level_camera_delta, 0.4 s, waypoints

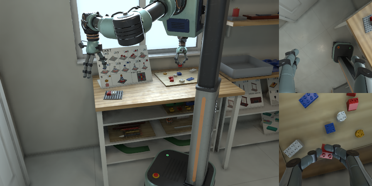R 351 629 1901, -4 98 -18, -100 -5 -4, 15, tips 0 -17 143, 12 5 141, -12 24 147. L -215 381 1063, 0 100 0, 44 0 90, 126, tips 0 75 145, 12 -74 147, -12 -74 147. Base. Camera 717, 0 43 90, 100 1 0

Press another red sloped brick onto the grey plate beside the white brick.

R420460450499500500486t500510496i500503501m500482494 L499501500 B500500500
